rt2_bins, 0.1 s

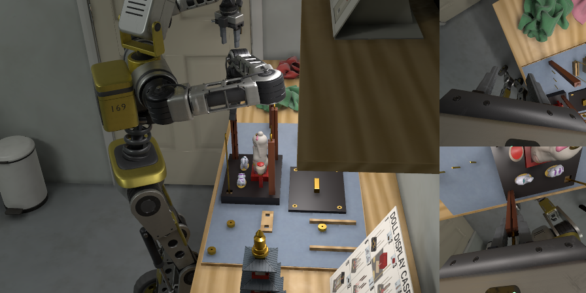R 310 -12 219, -13 6 -99, -41 -91 0, 19. L 434 394 304, 0 0 -100, 50 -87 0, 57. Base. Camera -165 -1656 1186, 21 82 -54, 96 -28 -6

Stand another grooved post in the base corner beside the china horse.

0 128 128 128 128 128 128 184 128 128 128 128 128 128 122 128 128 128
